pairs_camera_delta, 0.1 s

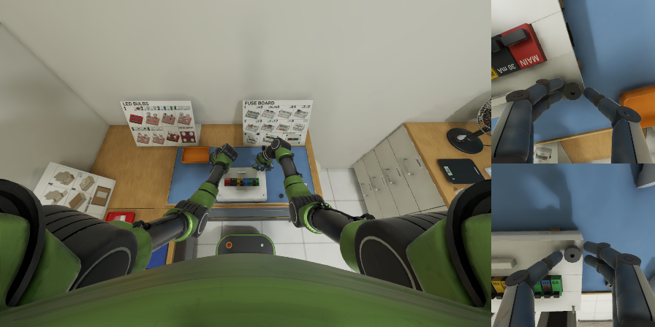R 100 30 1030, 1 46 89, 100 -9 3, 31, tips 0 -25 145, 12 24 146, -12 24 147. L -146 33 1030, 1 46 89, -92 -34 18, 31, tips 0 25 145, 12 -24 147, -12 -24 146. Base. Head 0 63. Camera 1027, 0 -45 -89

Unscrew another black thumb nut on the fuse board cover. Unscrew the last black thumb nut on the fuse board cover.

R: position x=-1 y=-1 z=-1 rotation rx=+1.0 ry=+16.3 rz=+34.3 grip=-3 thumb thumb_x=+0 thumb_y=+2 thumb_z=+0 index index_x=+0 index_y=-2 index_z=+0 middle middle_x=+0 middle_y=-2 middle_z=+0 | L: position x=+0 y=-1 z=+0 rotation rx=+1.0 ry=+16.8 rz=+34.1 grip=-3 thumb thumb_x=+0 thumb_y=-2 thumb_z=+0 index index_x=+0 index_y=+3 index_z=+0 middle middle_x=+0 middle_y=+2 middle_z=+0 | base forward=+0 left=+0 turn_left=+0.0 | head pan=+0.1 tilt=-0.1
